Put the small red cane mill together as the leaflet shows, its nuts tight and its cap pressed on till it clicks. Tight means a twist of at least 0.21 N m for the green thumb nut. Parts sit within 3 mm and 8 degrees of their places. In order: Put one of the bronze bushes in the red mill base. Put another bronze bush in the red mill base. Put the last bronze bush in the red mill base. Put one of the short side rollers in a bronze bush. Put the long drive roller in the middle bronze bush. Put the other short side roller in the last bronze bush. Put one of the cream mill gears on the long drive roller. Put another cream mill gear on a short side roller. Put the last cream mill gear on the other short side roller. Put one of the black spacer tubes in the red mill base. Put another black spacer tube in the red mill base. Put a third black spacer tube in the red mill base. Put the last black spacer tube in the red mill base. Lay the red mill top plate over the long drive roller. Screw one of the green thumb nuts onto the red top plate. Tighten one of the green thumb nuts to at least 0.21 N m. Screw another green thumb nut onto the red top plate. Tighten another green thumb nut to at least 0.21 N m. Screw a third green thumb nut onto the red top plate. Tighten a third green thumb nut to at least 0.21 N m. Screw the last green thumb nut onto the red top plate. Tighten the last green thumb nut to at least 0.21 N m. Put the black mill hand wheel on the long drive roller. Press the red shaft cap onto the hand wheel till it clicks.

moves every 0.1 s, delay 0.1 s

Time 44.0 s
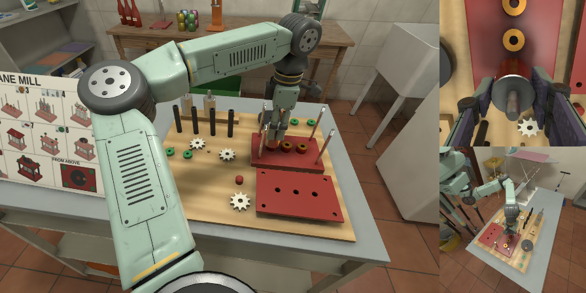C544 R538596366501600500487500401043e459546324 E490545

hold
hold
hold
hold
R500490499
R500480499500500501500
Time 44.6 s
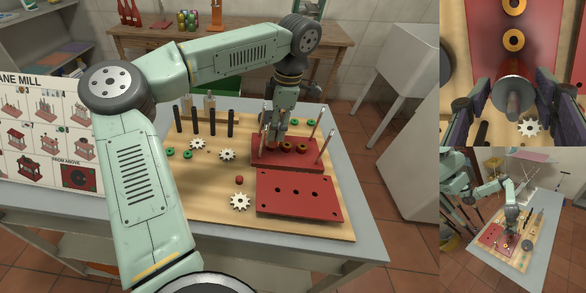C544 R538596366501600500487500401052e459546324 E490545

R500472500
R500470500
R499466500
R499466500
R496474503
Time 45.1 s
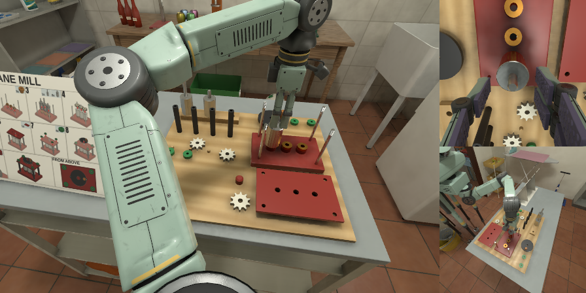C544 R538582366500600500487500401052e461540322 E490545

R489486508500500500508
R477495516
R466500523
R459505528
R455507531
